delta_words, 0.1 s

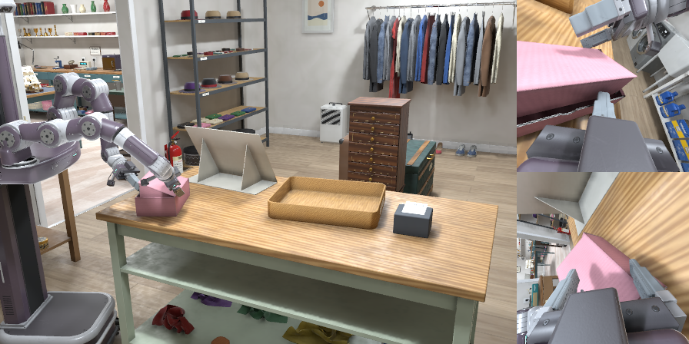R -353 616 1867, 6 57 82, 52 69 -51, 94. L -501 634 1886, 65 47 -60, -55 -25 -80, 0. Base. Camera 1514, -1 30 96, 100 2 0

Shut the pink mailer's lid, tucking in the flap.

R down 1 tipaway 0 close 1 L left 13 up 14 away 7 tipaway 0 B500500500
